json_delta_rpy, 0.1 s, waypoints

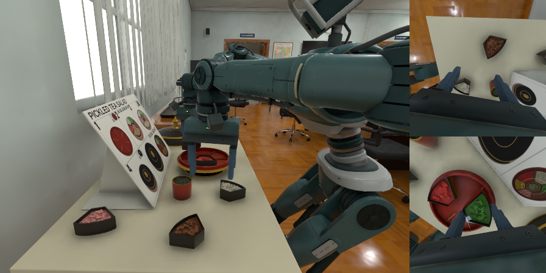R 476 34 113, -1 2 -100, 95 -30 -2, 57. L 342 349 142, -1 0 -100, 100 1 -1, 76. Base. Camera 267 783 359, 20 -94 -29, -98 -21 1

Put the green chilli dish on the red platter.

{"right": {"position": {"x": 4.6, "y": -6.6, "z": -2.5}, "rotation": {"roll": 0.0, "pitch": 0.0, "yaw": 0.1}, "grip": 0.44}, "left": {"position": {"x": -0.1, "y": 0.0, "z": 0.0}}, "base": {"forward": -0.6, "left": 0.3, "turn_left": 0.0}}
